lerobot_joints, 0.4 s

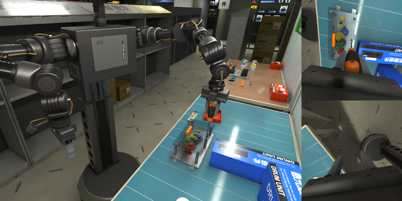R joints 107 61 -120 128 -73 -3 -116, 390 -390 181, 0 0 -100, -100 0 0, 55. L joints 105 10 -125 62 -68 28 -116, 652 194 229, 0 1 -100, 98 21 0, 33. Torso joints 803. Base. Camera 977 -538 661, -63 63 -45, 70 71 2
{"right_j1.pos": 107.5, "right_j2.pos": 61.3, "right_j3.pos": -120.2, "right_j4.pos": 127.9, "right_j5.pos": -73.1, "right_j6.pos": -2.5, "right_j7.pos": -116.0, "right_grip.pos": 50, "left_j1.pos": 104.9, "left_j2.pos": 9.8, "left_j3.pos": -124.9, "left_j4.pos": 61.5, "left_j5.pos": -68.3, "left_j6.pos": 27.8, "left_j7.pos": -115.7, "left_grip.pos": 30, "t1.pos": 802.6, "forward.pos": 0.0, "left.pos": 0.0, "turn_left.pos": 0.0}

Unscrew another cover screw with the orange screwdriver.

{"right_j1.pos": 107.5, "right_j2.pos": 61.3, "right_j3.pos": -120.2, "right_j4.pos": 127.9, "right_j5.pos": -73.2, "right_j6.pos": -2.4, "right_j7.pos": -115.9, "right_grip.pos": 50, "left_j1.pos": 102.4, "left_j2.pos": 10.6, "left_j3.pos": -118.5, "left_j4.pos": 58.7, "left_j5.pos": -74.1, "left_j6.pos": 24.0, "left_j7.pos": -67.3, "left_grip.pos": 1, "t1.pos": 802.2, "forward.pos": -0.1, "left.pos": 0.0, "turn_left.pos": 0.0}
